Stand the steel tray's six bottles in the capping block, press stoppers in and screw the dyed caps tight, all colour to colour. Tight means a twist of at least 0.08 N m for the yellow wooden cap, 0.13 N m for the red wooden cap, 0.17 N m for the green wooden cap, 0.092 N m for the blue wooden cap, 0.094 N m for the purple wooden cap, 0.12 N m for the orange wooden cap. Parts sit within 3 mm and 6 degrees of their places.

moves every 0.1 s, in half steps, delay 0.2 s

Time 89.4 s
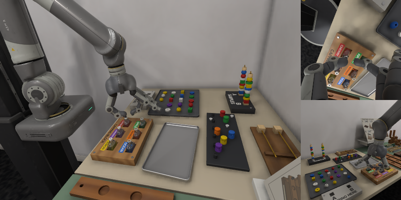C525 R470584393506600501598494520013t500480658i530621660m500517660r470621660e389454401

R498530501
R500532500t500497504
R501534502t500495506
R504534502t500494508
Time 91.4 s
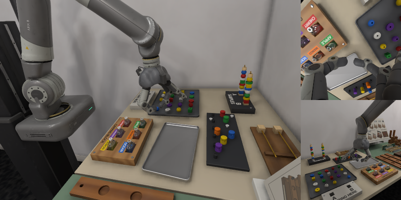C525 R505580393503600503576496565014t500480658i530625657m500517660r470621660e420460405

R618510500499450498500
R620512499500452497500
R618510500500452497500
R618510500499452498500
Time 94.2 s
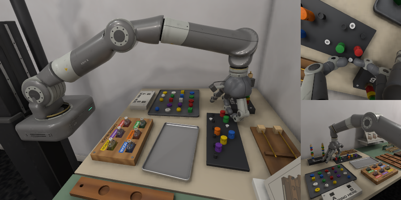C525 R573596393500600503493497600014t500480658i530625657m500517660r470621660e475510399

hold
Rt500503500
Rt500504499m500495500
Rt500504499m500495500
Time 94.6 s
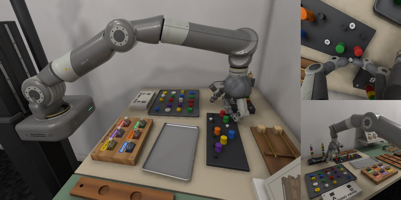C525 R573596393500600503493497600007t500482658i530625657m500513660r470621661e475510399

Rt500504500m500495500
Rt500500499m500499500
Rt500501499i500496503m500498498r500502498
R499498498i500493506m500497497r500497502
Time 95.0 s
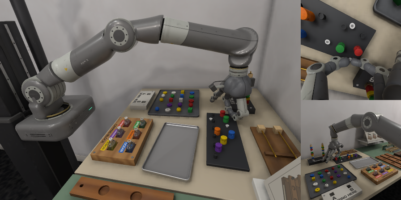C525 R573595393500600503493497600001t500485658i530625657m500509660r470620661e475510399

R497484500t500503499i500493506m500496498r500495504
R485468494500504500500i500492506r500495504
R463454485500510500500i500492506r500498502e466438506
R439454476500516500500i500492506r500499501
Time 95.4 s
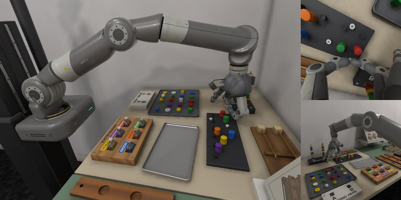C525 R571592393500600503494497600000t500485658i530617663m500509659r470613667e474507399

R420468471500520500500i500492505
R408484465501524502500i500492505
R398490462501526502500
R394492460500526503500i500494503
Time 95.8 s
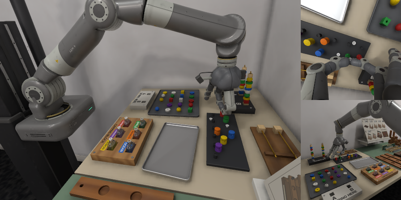C525 R555584387501600503509497600000t500485658i530607670m500509660r470611668e461487399

R394492460500526503500
R394494460500528503500
R391492460500528503500i500498501r500500499
R392492461501526502500
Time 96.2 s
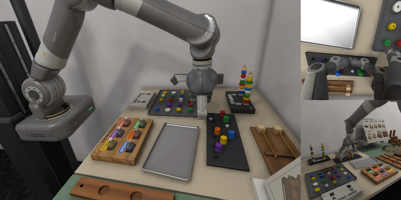C525 R532582378502600502530497595000t500485658i530601673m500509660r470611668e443472398

R394494460501526502500
R396494459500528503500
R397492461500526503500
R395492462500526503500
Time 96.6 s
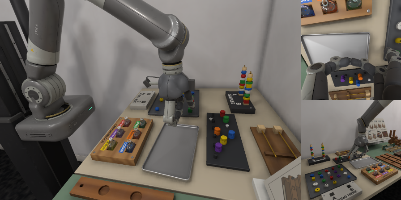C525 R508580369503600503549496587000t500485658i530600673m500509660r470605672e426462397

R393492459500528503500
R398494462500526503500
R410498465500522503500
R428502472501518502500
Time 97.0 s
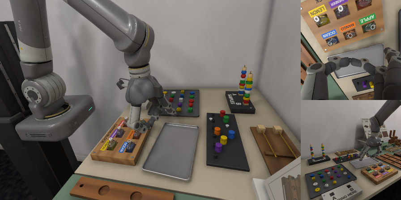C525 R485578361503600502566497575000t500485658i530600673m500509660r470605672e409457397

R454508482500512500500
R476510491498508501500
R492506496
hold
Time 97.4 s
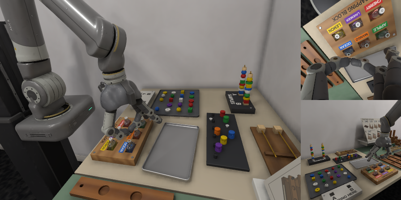C525 R473579356504600502573496568000t500485658i530600673m500509660r470605672e401455398

hold
R500502500
R500506500
R500512500
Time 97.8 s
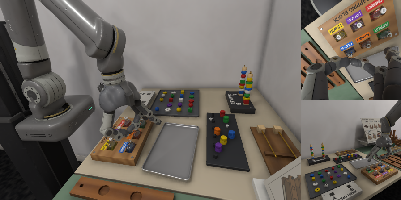C525 R473579356503600502573497568000t500485658i530600673m500509660r470605672e401455397

R500518500501500502500
R502522499
R502524499
R501518502
